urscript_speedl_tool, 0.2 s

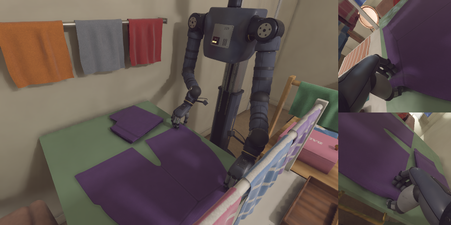R 90 626 864, -2 100 -2, -77 -3 -64, 40, tips 15 20 124, 21 76 126, 4 74 125, -12 72 122, -27 74 109. L 273 625 463, -2 100 -3, 69 4 72, 37, tips 15 -21 124, 21 -73 125, 4 -73 125, -12 -72 122, -28 -74 109. Base. Camera 1441, 1 53 85, 100 -3 0

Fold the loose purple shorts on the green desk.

speedl(in_tool([0.000, 0.000, 0.000, 0.00, 0.00, 0.00]), a=5) # right
rq_move(240) # right
set_thumb([0.015, 0.126, -0.040]) # right
set_index([-0.006, -0.068, -0.016]) # right
set_middle([0.004, -0.035, -0.010]) # right
set_ring([0.000, 0.000, 0.000]) # right
set_little([0.000, 0.000, 0.000]) # right
speedl(in_tool([0.000, 0.000, 0.000, 0.00, 0.00, 0.00]), a=5) # left
rq_move(238) # left
set_thumb([0.010, -0.109, -0.031]) # left
set_index([0.000, 0.056, -0.015]) # left
set_middle([0.000, 0.029, -0.011]) # left
set_ring([0.000, 0.000, 0.000]) # left
set_little([0.000, 0.000, 0.000]) # left
set_base([0.000, 0.000, 0.00])
